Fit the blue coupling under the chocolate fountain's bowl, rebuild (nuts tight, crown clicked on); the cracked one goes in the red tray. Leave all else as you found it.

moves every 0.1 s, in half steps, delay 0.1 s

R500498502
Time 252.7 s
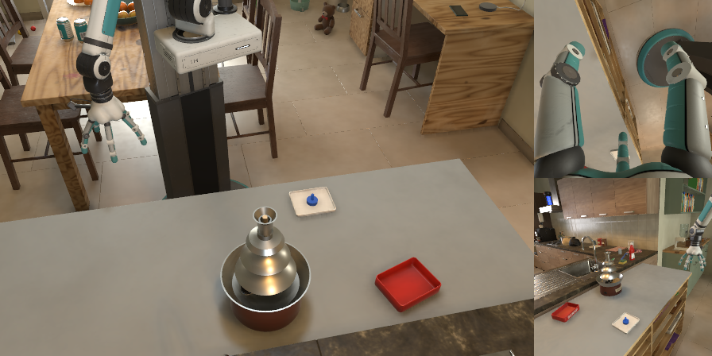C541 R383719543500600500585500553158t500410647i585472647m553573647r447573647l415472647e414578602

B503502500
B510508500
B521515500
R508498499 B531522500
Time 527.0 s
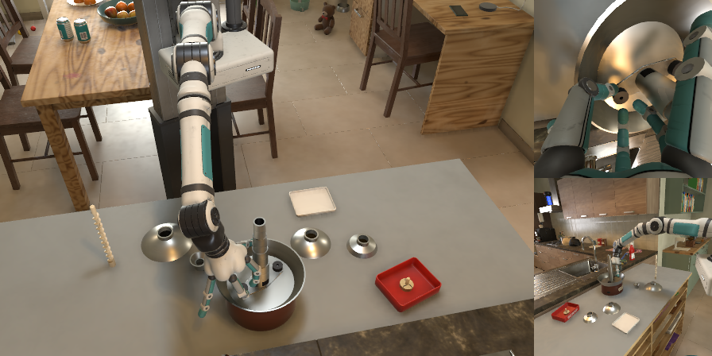C541 R484741428531595504577476441033t500475647i612464630m514520647r486520647l391465632e454642520

R500506500500474496500t500501500i501500499m499498500r501499500
R498498502500482496500t500504500m497496500r502496500
Rt500504500i501500499m497496500r502496500
R500498504500502500500t500504500m497496500r503496500
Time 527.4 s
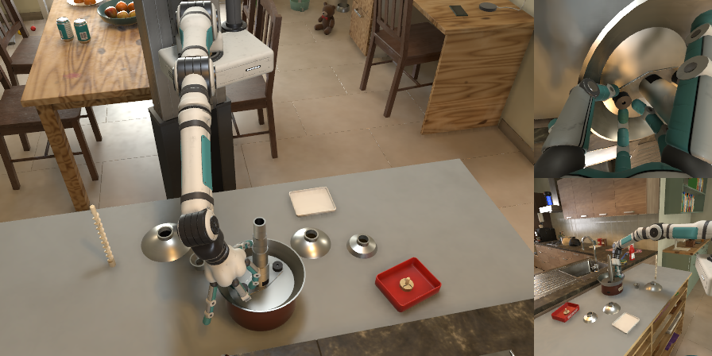C541 R484743428532594508584475452029t500477646i612464630m513518647r487518647l391465633e454651519

R500498504500508502500t500505500m500499499r503496500
R500498504498528504500t500505498i499500501m496495497r503496498l497499497
R502498506497548508500t500510494i495502505m493491494r506492494l500499500
R501498508497562508500i494502505m492491494l504501503
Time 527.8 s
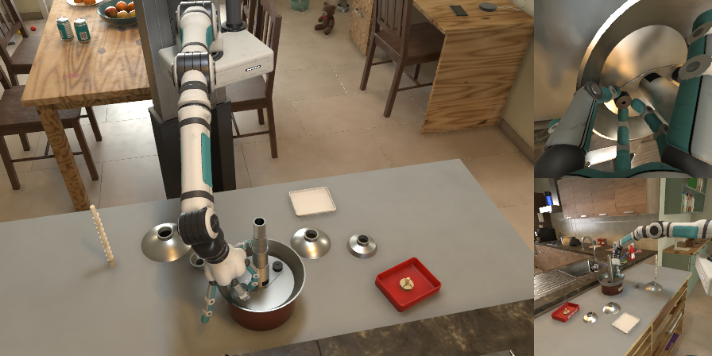C541 R484743428532595507582476448024t500481647i613463629m513517647r489516648l391465633e454646519

R502498506496566506500t500508495m493492495r504492495l504501503
R500496506496548504500t500503499i500500499m497497499r502497499l501501501
R500496504t500498501i505498496m501502501r499501501l497499498
Rr499501501
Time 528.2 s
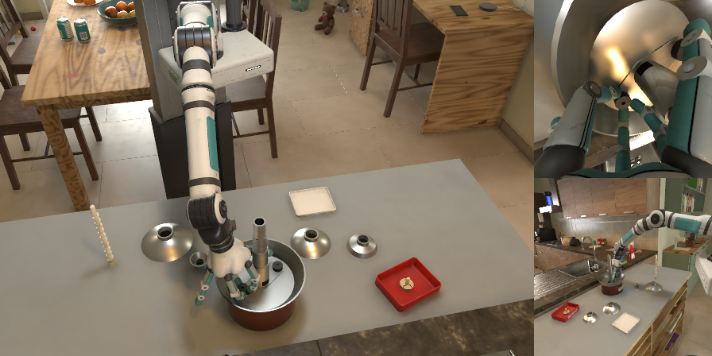C541 R484743428527596491552478418022t500481646i607465634m512515647r489517646l395466636e456631522

R500498502502498500500t500498501m501502500r499501500
R498498500502478498500t500498500m501502500r499501500
R498498500502450496500t500500499m500500499r500499500
R498498500502438494500t500498500m501502500r498502500l498500498
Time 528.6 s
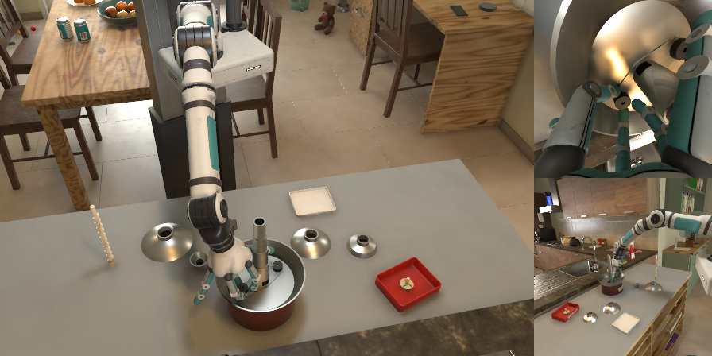C541 R484743428527596492555478419027t500479647i612464630m514517647r488519647l393465634e456633522

R498498498503438492500t500498500r498501499l496499497
R498500498503448492500t500502501i501500499m497498500r502495499l494498495
R498500502500472494500t500505500m496495499
R500498504500494498500
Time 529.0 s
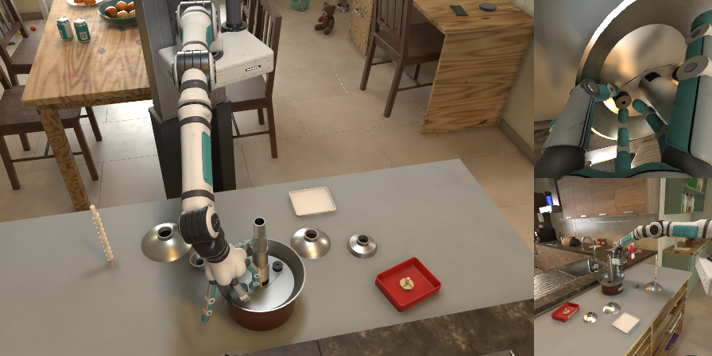C541 R484743427532595507583476450029t500478647i612463630m514519647r487519647l392465633e454650519

R500496504500504500500t500502499m499498499r501498499
R500498504500512502500t500508495i497501503m496494496r504494495l502501502
R500496506498532506500t500513492i494502505m493490493r507490493l506502505
R502496506497552508500t500515491m491489492r509488492
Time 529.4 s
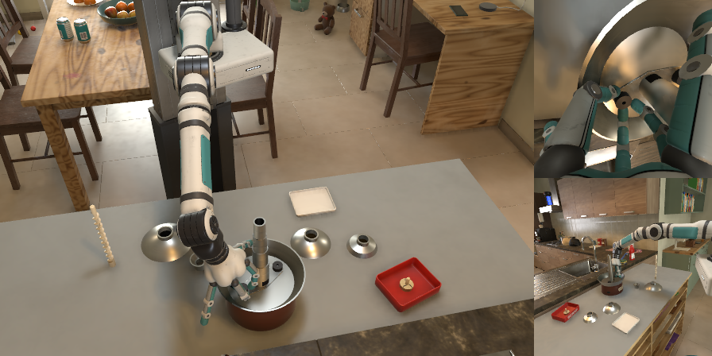C541 R484743428532594507583476449024t500480647i613464629m512517647r488516647l388463629e454649519

R501494508497564508500i494502505r507488493l506502505
R502494506496566506500t500511495i496501503m493492495r506491495l504501503
R502494506496544504500t500504498i500500501m497497498r502496498l500500501
Rt500499500i503499498m500501500r499500500l497499498
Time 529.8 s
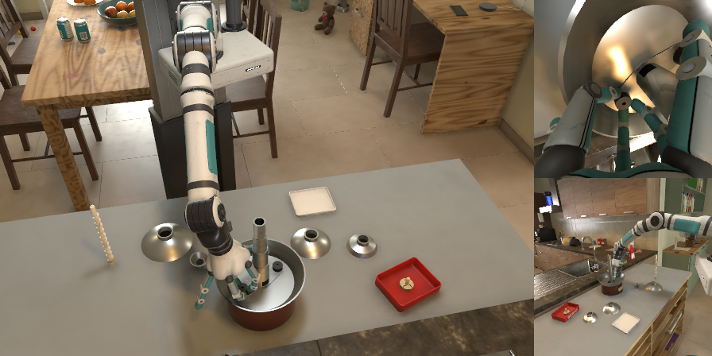C541 R484743428527596492555478419022t500482646i606466635m513515646r490517646l394466635e456633521

R500496502500500500500t500499500
R498496500500494500500t500498500m500501500r499499499
R498498500502472498500m500501500r500500499
R498498500504450496500t500497500i500500499m501503500r499502500l499500499
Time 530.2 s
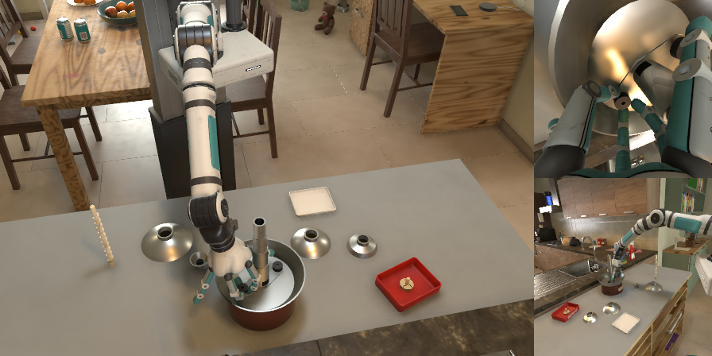C541 R484743428526596490551478417026t500479646i609465633m513516647r488518647l391465633e456631522

R498500500502460496500t500497500m502503500r498503500
R498498502500484498500t500498500i502499498
Rt500499500l498499498
Rt500499500i507498494m500501500
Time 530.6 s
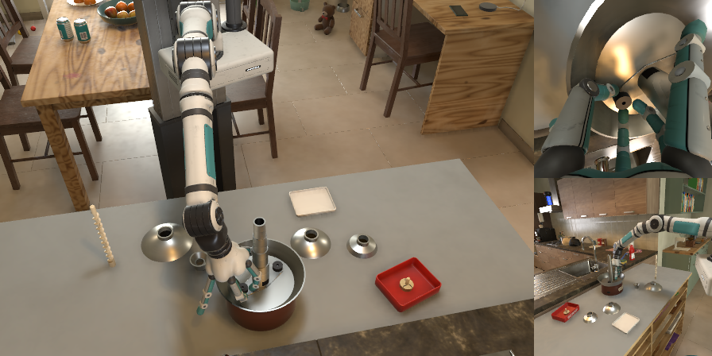C541 R484743428529596499570478432032t500476646i606466635m515519647r486520647l393465634e455639520

R500498502500498500500t500501500m499499500r501498500l494498495
R500498500502480496500t500504500m497496500r503495500
R500498498503462492500m497496500
R498500500500470494500t500504501m497496500r503495500
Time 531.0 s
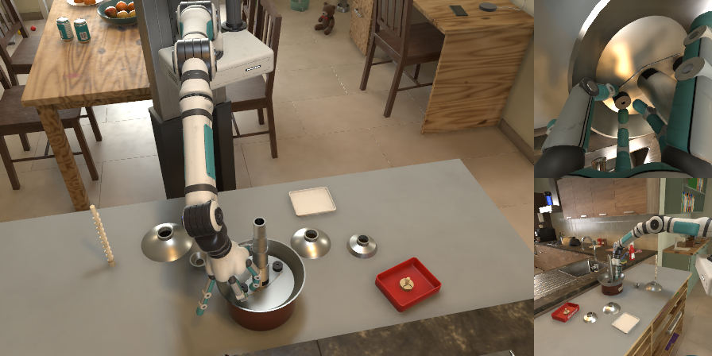C541 R484743428530595501574478436030t500477646i612464630m514519647r487519647l389464631e455641520

Rt500501500r501498500
R500498504500500500500t500506497i499500501m496495497r503495497l502501501
Rt500513492i496501503m493490493r507490493l505502504
R500498502500502502500t500515491i493502506m492488492r509489492l506502505
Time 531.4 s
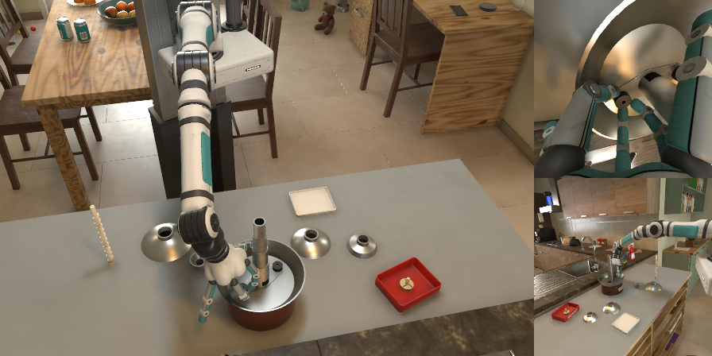C541 R484743428532595506581476446024t500480647i613464629m512516647r488516647l388464630e454647519

R500498504500506502500t500513493m493489493r508490493l506502505
R500496504498522502500i494502505l506502505
R500496504498540506500i494502505l506502505
R502496506498550506500i494502505l506502504
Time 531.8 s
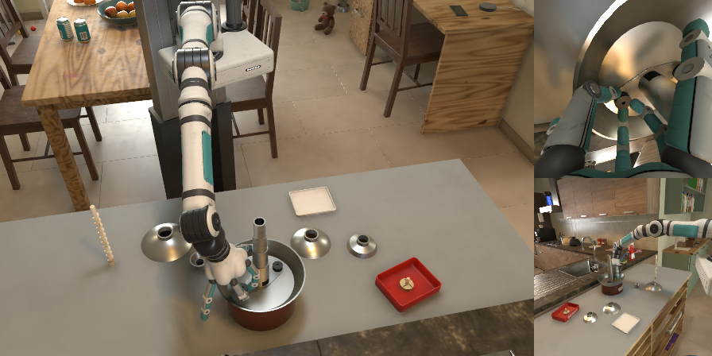C541 R484743428531595503576477440022t500481646i606466635m512515646r490515646l395466635e455644519

R502496506498550506500t500510495m493493495r505491495
R502496506498532504500t500504498i500500499m497498498r501496498l500500499
Rt500499500i503499497m499501500r499499500l496499497
Rr499499500
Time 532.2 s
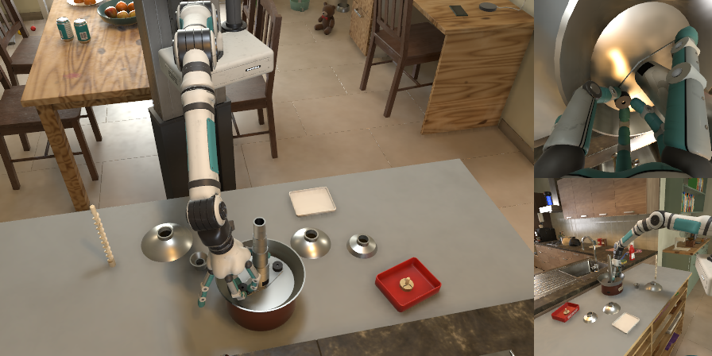C541 R484743428526596492555479419022t500481646i601467639m513514646r491517647l400468639e456633521

R500498502500496498500t500499500i502499499m500501500r499499499
R498498500500480498500t500499500m500502500r499500499
R498498500502462496500t500497500m502503500r498501499
R498498500502470496500i504499497r498502500
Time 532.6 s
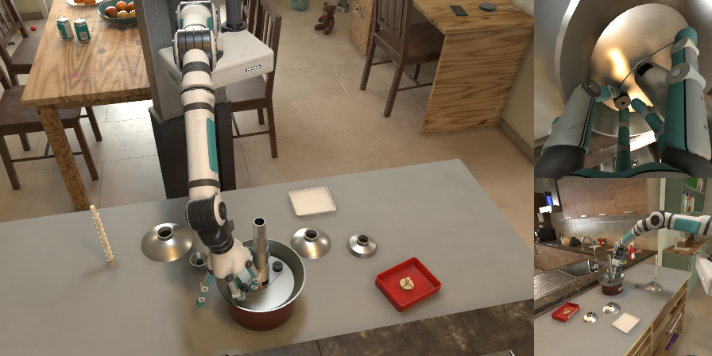C541 R484743428527596493557478420025t500479646i600467640m513516646r489518647l396467636e456635521

R498498502500488498500
Ri506498495m500502500r498502500l496498497
Rt500499500i506498495r498501500l495498496
R500498502500498500500t500500501i508497493m498500500r500498500l492497493
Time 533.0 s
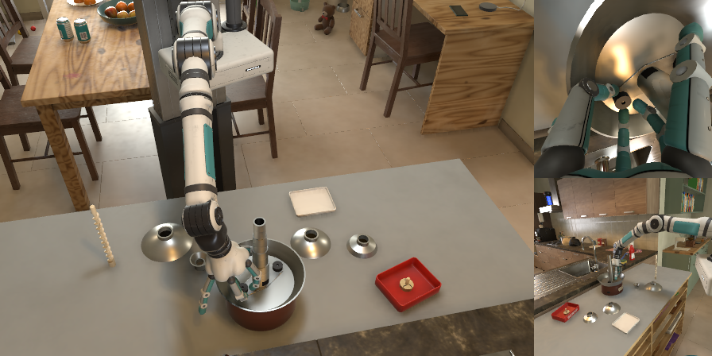C541 R484743428530596499569478431031t500477646i605466636m515518646r487520646l396466636e455639520

R500498500500478498500t500504500m497497500r502496500
R500498500502460494500t500504500
R498500500502470494500t500505500m497497500r503496500
Rt500499500i501500499m497496500r502496500
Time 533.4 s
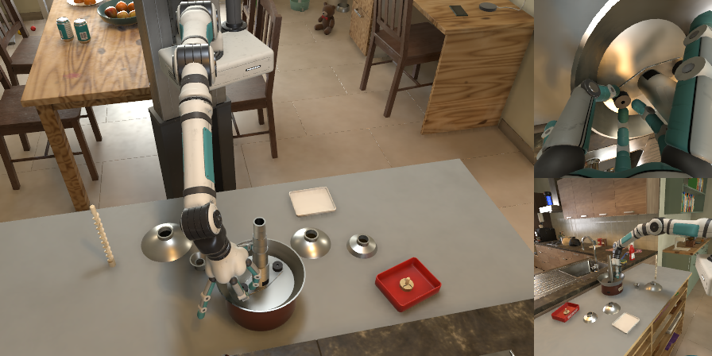C541 R484743428531595504578477442026t500479646i612463630m513517646r488517647l388464629e455645519

Rt500502499m499498499r501498499
R500498504498502502500t500511494i498501502m495493495r505493495l501500501
Rt500519489i496501504m491488491r509488491l503501503
R500498502500504500500t500521488i493502506m489486490r511485490l505502505
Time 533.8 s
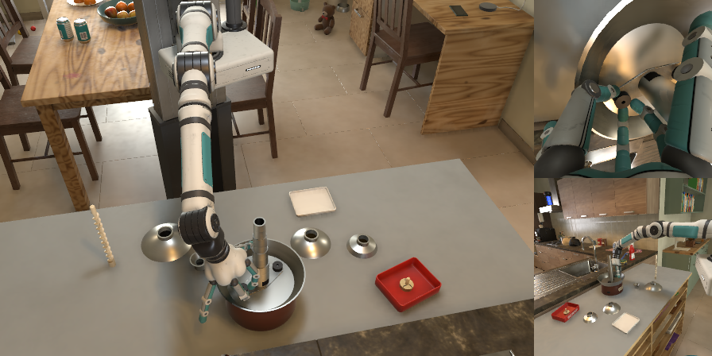C541 R484743428532595506581476446023t500480646i611464631m512516646r489516647l388464629e454647519

R500498504500522502500i492502506r511485490l506502505
R500496504498540506500t500519489i493502505l506502505
R502496504497550508500t500518489i495502504l506502505
R502496504498550506500t500514492i496502503m490490493r507487492
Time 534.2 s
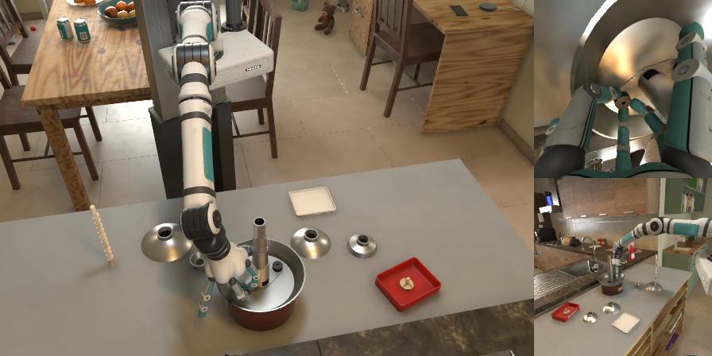C541 R484743428530595500572478434021t500482645i603466638m513514645r490516646l394466634e455640520

R500496504498534502500t500506497i500500501m495497497r502494497l500500499
Rt500499500i502499498m499501500r498499500l497499497
R500498502m499502500r498499500
R500498502500496500500t500499500i503499498r498500500l497499498
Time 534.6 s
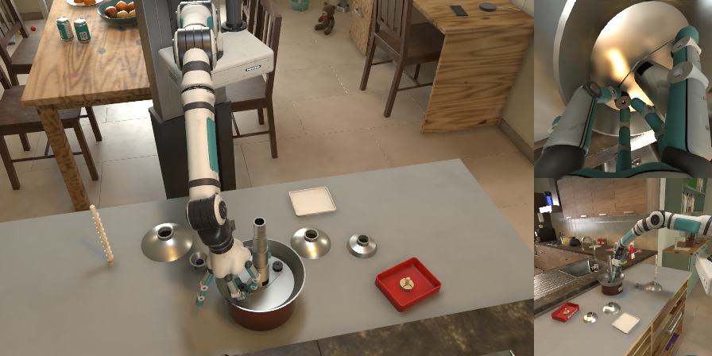C541 R484743428527596492554479418023t500481645i602467639m514514646r491518646l396466636e456633521

R500498502500478498500i502499499m499502500
R498498500502462496500t500498500m501503500r498502500
R498500500502470498500i503499498
R500498502500488500500t500498500i502500499m501501500
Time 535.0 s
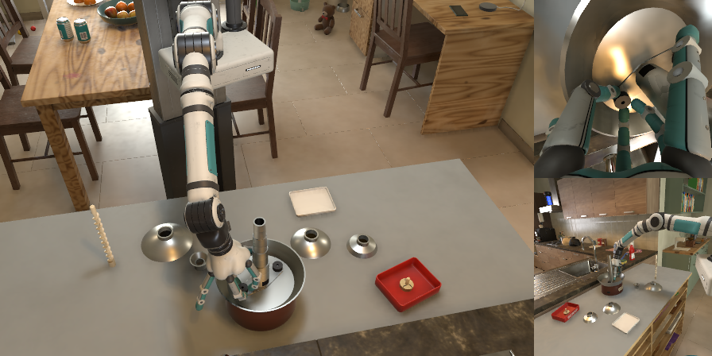C541 R484743428529596497565478427026t500479646i602467639m514516646r489518647l393465634e455637520

Ri503499498m500501500r498501500l499500499
Rt500498500i504499496m500501500l497499497
R498498502500498498500t500500501i509497492m499501501r500498500l494498495
R498498500500478496500t500503501m497498501r502495500
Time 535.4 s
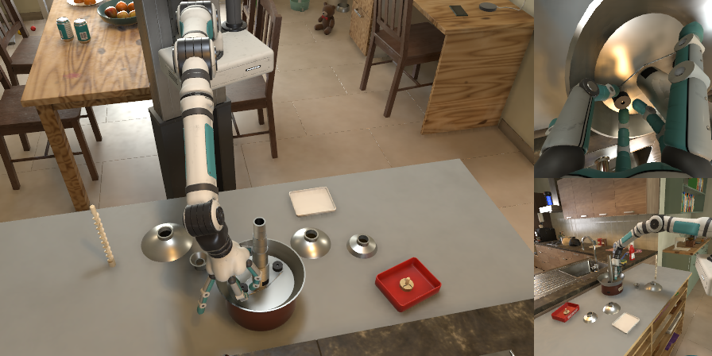C541 R484743428529596499569479431030t500477646i605466636m514518646r487520647l393465633e455639520

R498498500500460494500
R498500502500468494500t500505500m497496500r503495500
Rt500501499m499499499r501499499
R500498504500500500500t500508496i501500499m496494496r505494496l502501502
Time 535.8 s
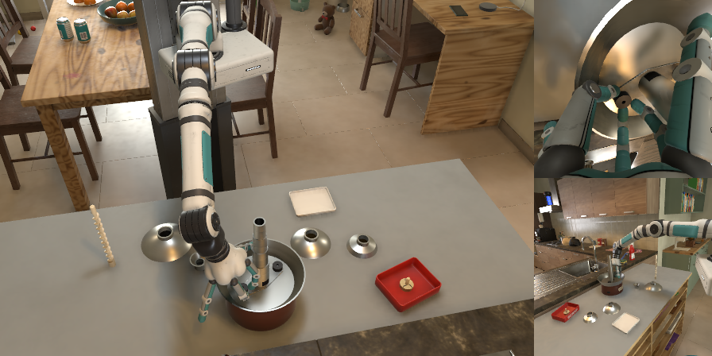C541 R484743427532595506581476446025t500479647i611464631m512517647r488516647l387463629e454647519

Rt500515491i498501502m492488492r509488492l505501504
R500498502500502500500t500521487i495502504m489484489r512484488l506502505
R500498502500506500500t500520488i493502505l506502505
R500496504500522504500t500519489i493502505m489486490l506502505
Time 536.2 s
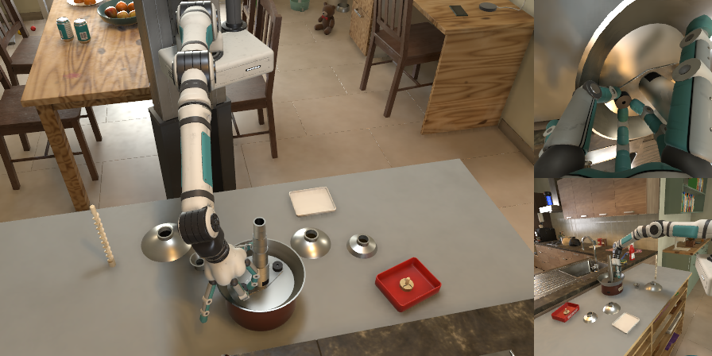C541 R484743427532595506581476446022t500481646i609465633m511515646r489515646l390464631e454647519

R502496506498540506500i494502504r511485490l506502505
R502496506498550506500t500517491i494502504m489488492r509486491l506502504
R502496506498550506500t500511494m492493495r505490494
R500498504498532504500t500504499i501500500m496498499r502495498l499500500
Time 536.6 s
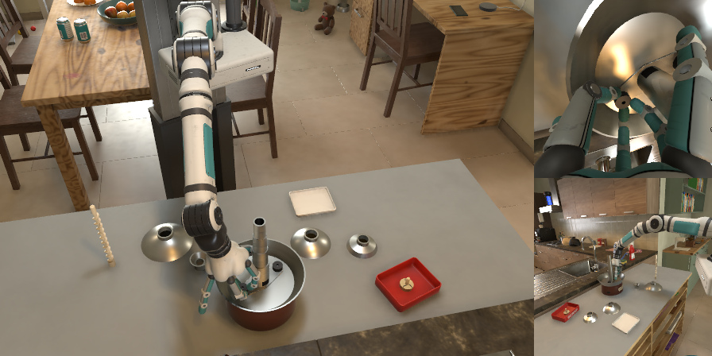C541 R484743428529596497565478427021t500482645i600467639m513513645r491516646l398467638e455637520

R500498502t500499500i504499497m499501500r499498499l496499497
Rm499501500r499498499
R500498502500496500500t500499499m499502499r499499499
R498498500500480498500r499499499
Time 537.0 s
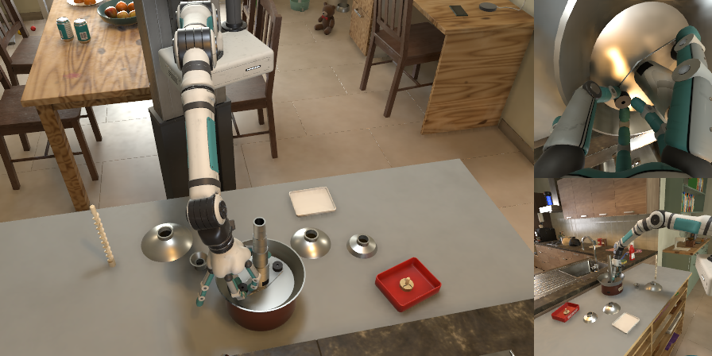C541 R484743428527596492554478419024t500480646i602467638m515514646r490518647l397467637e456633521

R498498500502462496500t500498500m500503500r498501499
R498498502502470496500t500497500m501503500r498501499
R498498502500488498500t500497500r498502500
Ri502499499l498499499
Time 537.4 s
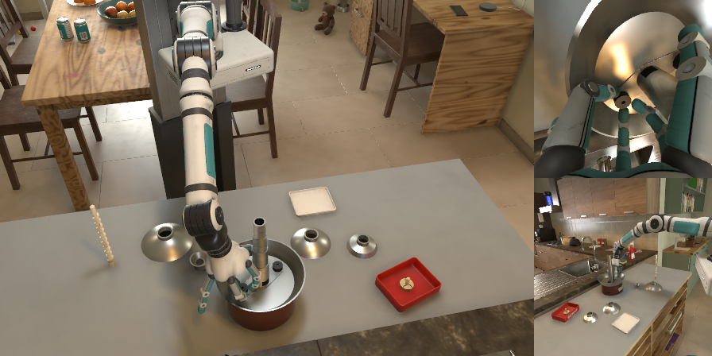C541 R484743428529596499569478430027t500478646i603467637m514517646r488518646l396466636e455639520

Ri506498496m500502501r498502501l495498497
R500494502t500498501i507498495m501503501r498502501l495498496
R500474502i506498495l495498496
R498450504t500497501i504499496m501503501r498502500l497499497
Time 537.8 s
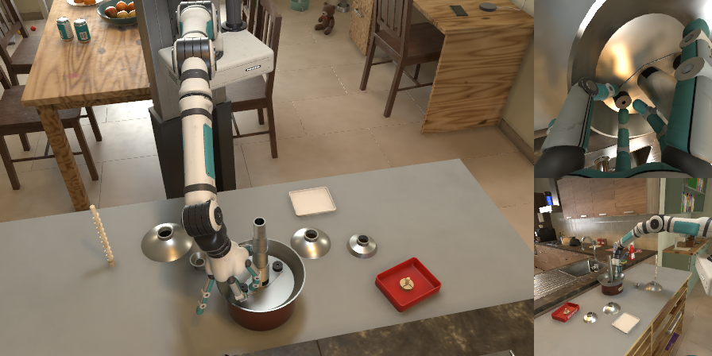C541 R484743428530595499569478431032t500476646i608465634m515519646r487520646l391464632e455639520

R481432513498500502500t500495500i503499497m503505500r496504500
R458428523498502502500t500492500m504507500r494506500l497499497
R433456533496504502500t500490500m506509500r493508500l497499497
R414492541496504502500t500489500m507509500r493510500
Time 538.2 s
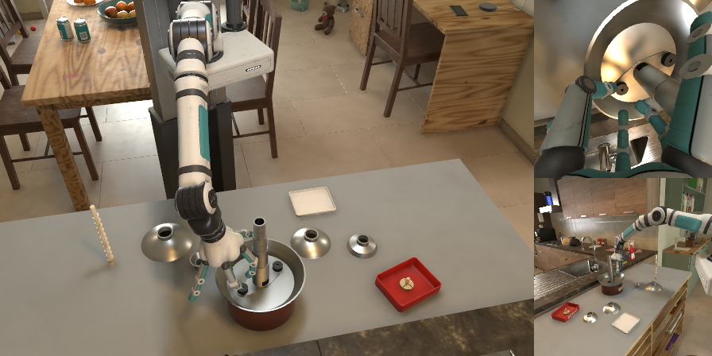C541 R480730430529596498569478431042t500471646i612464630m517524646r483524646l390464632e453626523

R408514545496504502500t500488500m507510500r493510500
R408520547494504504500t500488500m507510500r493510500l497499497
R412524551494504504500t500488500m507510500r493510500
R415522557496504504500t500489500m507510500r493510500
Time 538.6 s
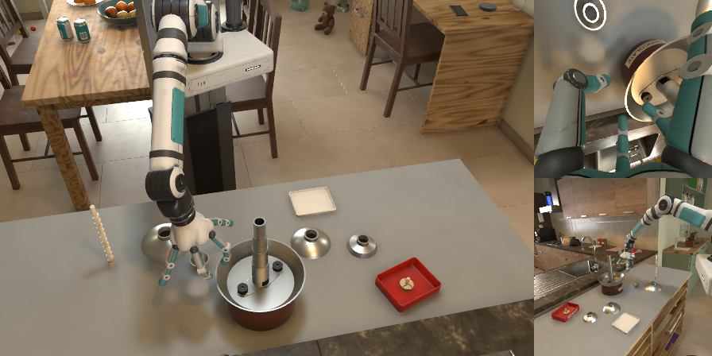C541 R461731439527596493567476430070t500456647i612464630m525535646r475534647l389464631e444613528

R419522562496504504500t500489500m507510500r493510500
R422522568494504504500t500491500m506508500r494508500
R428524575494504504500
R434522579494504504500r498503500
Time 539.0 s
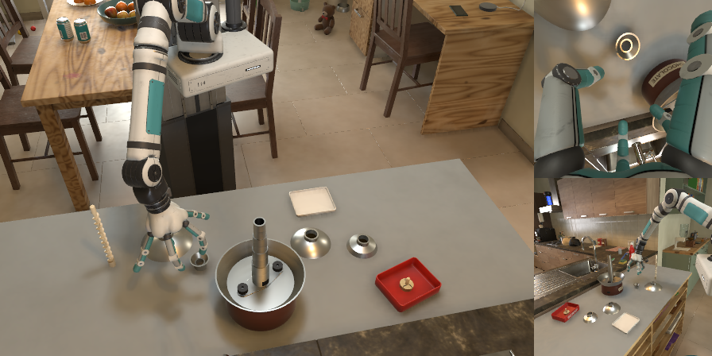C541 R443737452525596488565474429097t500443647i612464630m533546647r467546647l388464630e436606533

R441522584494504502500
R445522586496504502500
R451524590496504504500
R455522593494504504500
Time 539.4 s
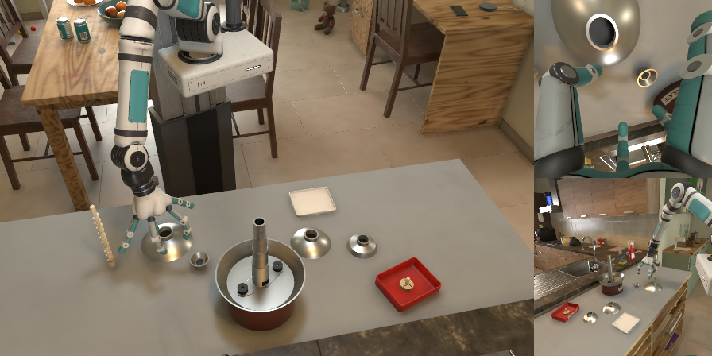C541 R430742470523596482563471428103t500441647i612464630m535548647r465548647l388464630e429599539

R459520591494504502500
R461520587496504502500
R470516570
R480512551498502502500
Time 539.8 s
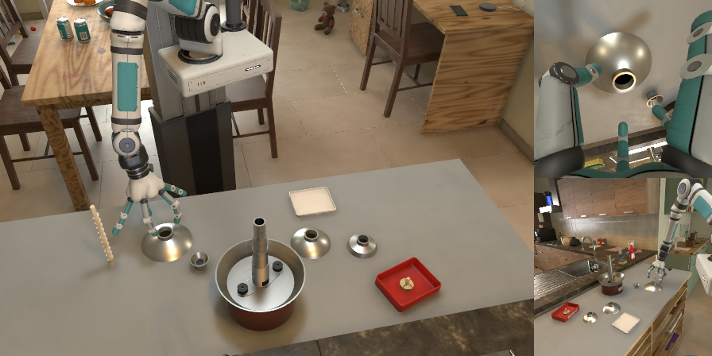C541 R420747489521595477562469427103t500441647i612464630m535548647r465548647l388464630e422595545

R490506527
hold
hold
hold
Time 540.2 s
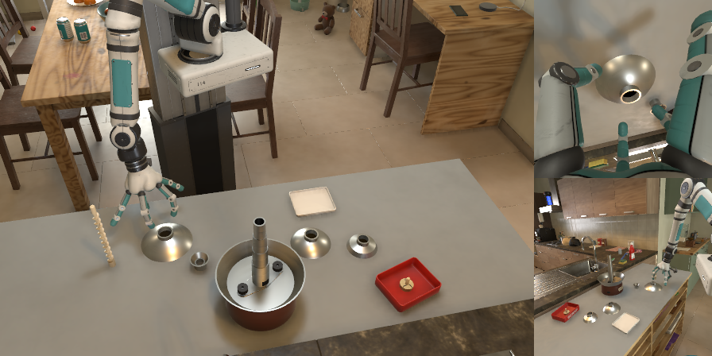C541 R418749496520595476561469427103t500440647i612464630m535548647r465548647l388464630e420595546

hold
R500520500
R498544498
R500554498
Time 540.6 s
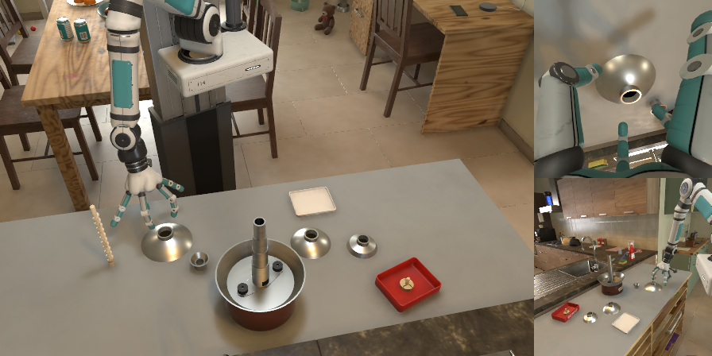C541 R418749496520595476561469427103t500440647i612464630m535548646r465548647l388464630e419596545

R500550500
R500538502
R500526502t500502500m499498500r501499500l499500499
R502512500t500504500m498497500r502498500
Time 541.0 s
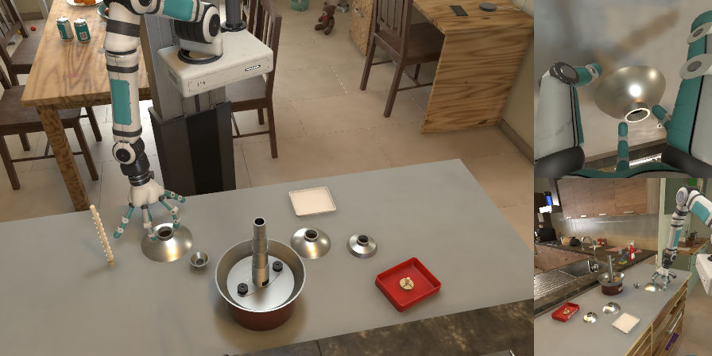C541 R418761495520595477561469427103t500440647i612464630m535548646r465548647l388464630e417605539

R504504498t500510499i496501503m494492499r506492499l501500501
R506502496t500519497i494502505m490486498r510485498l503501503
R504500494t500522496i494502505m488484497r512483497l506502505
R502496496t500520495i494502505m488484496r512484496l507502506
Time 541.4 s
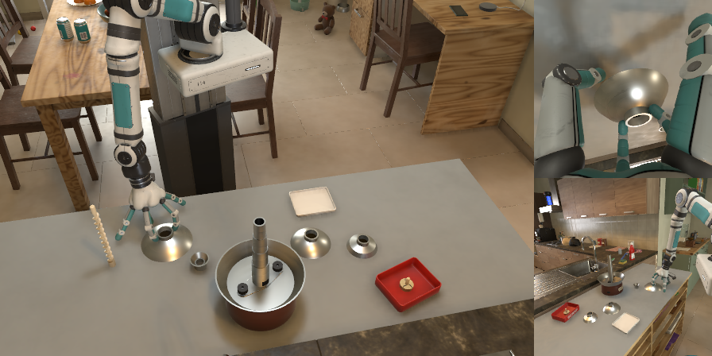C541 R418763495519595477561470427085t500451645i609465632m531541646r469542646l390464632e417606538

R502498500t500490503i505498495m500503501r499503501l495499496
Ri507498494m501508502r498508502l494498494
R502500502m502510502r498510502l494498495
Ri503499498m501508501r499508501l496499496
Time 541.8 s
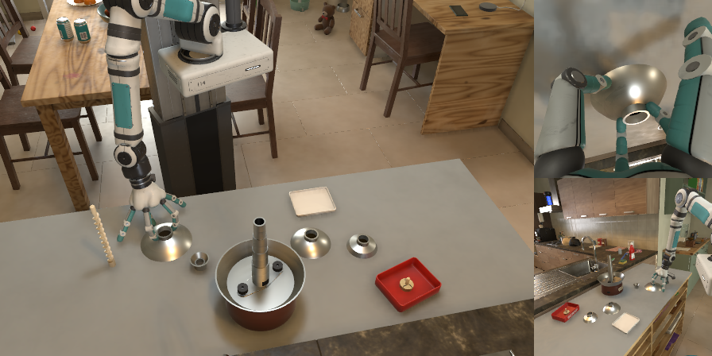C541 R419763494520595476561469427078t500455646i609464632m530537646r470538646l391465633e417606538

Rt500501500m499501500r502500500l498499498
Rm498497500r502497500
hold
Rm498496500r502496500
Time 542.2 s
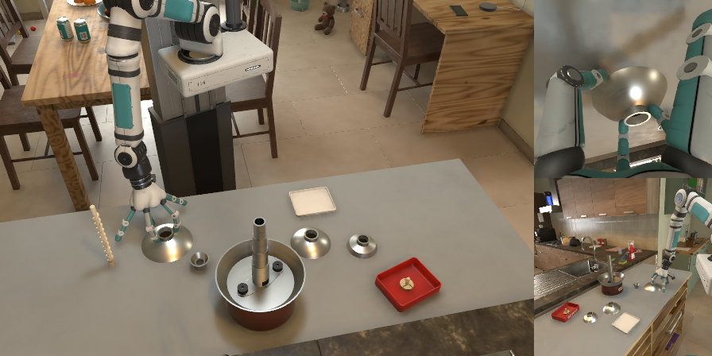C541 R419763494520595476561469427088t500450647i613463629m530543647r470543647l388464629e418606538

Rt500501500m499499500r501499500
Rt500507499i499500501m496495499r504495499l502501502
Rt500515496i496501503m492490497r508489497l506502505
Rt500519494i493502506m489486495r511485495
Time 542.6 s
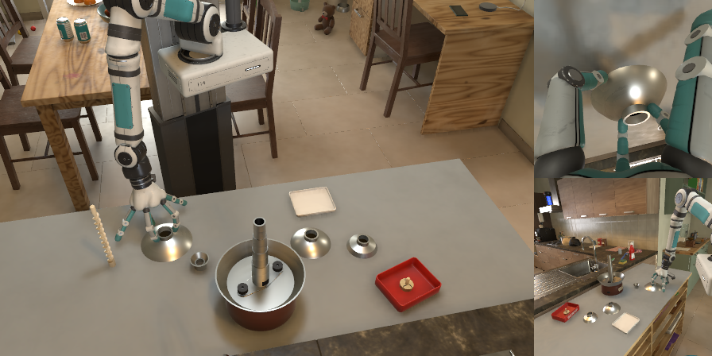C541 R419763494520595476561469427082t500453647i612464630m530540647r470540647l388463629e418606538

Rt500495501i502500498m498500500r502500500l498499498
Rt500489503m498503501
Rt500485504m498505501r502504501
R500500502t500495501i502499498
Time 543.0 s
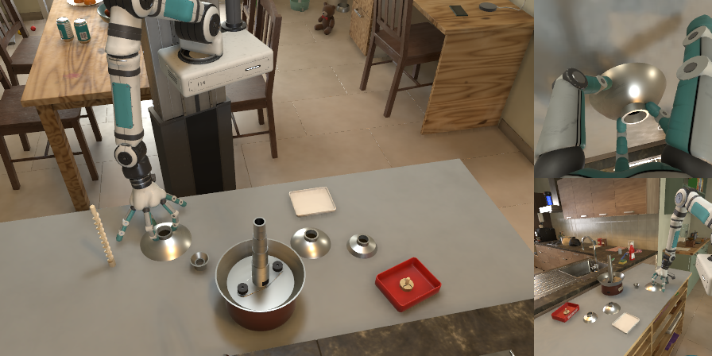C541 R419762494520595476561469427074t500457646i611464631m529536646r471536646l389464631e418606538

Rm497503500r503502500
Rt500502500r504501500
hold
Rm496500500
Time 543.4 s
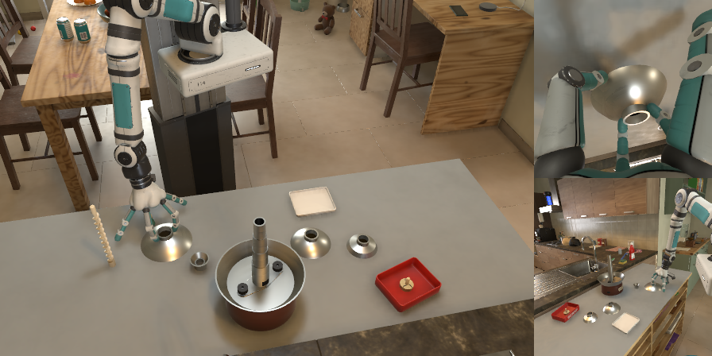C541 R419763494520595476561469427081t500452647i613463629m529540647r471540647l388463629e418606538

Rr504499499
Rm496499500
R500500502m495498500r505498499
hold
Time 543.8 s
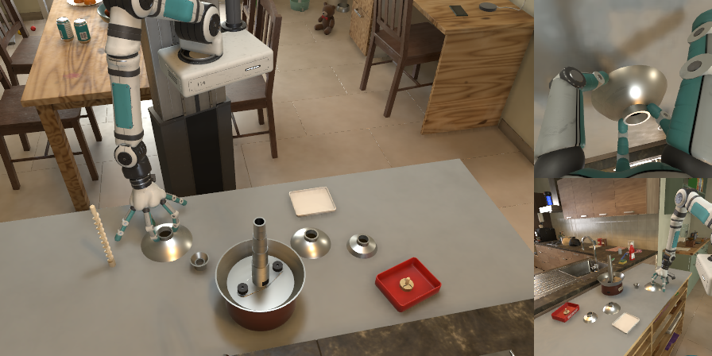C541 R419763494520595476561469427081t500453647i613463629m529540647r471540647l388463629e418606538

Rr505498500
Rm495497500r505497500
R502498502
R502490502m494497499r506497499
R500482502m494497499
R500474502
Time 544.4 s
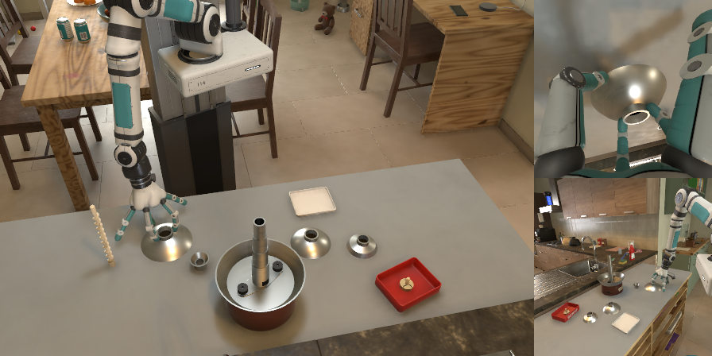C541 R419762494520595476561469427079t500453647i613463629m529539647r471538647l388463629e418605538

R500472504
R502482504m493498498
R500492502
Rm493498498r506499499
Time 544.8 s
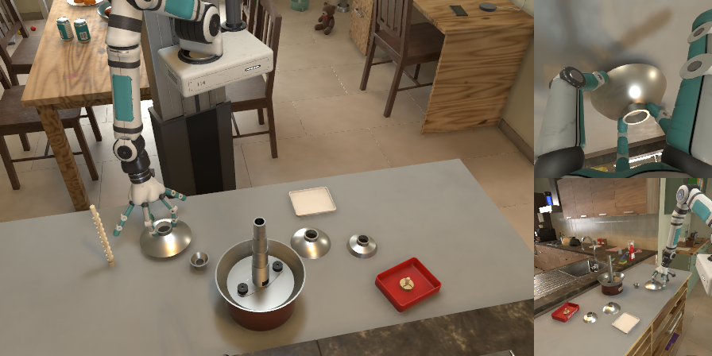C541 R419757494520595476561469427078t500453647i613463629m529538647r471538647l387463629e419602540

Rr507499499
R500492500m493499499
R502460500
R506422498r508499499
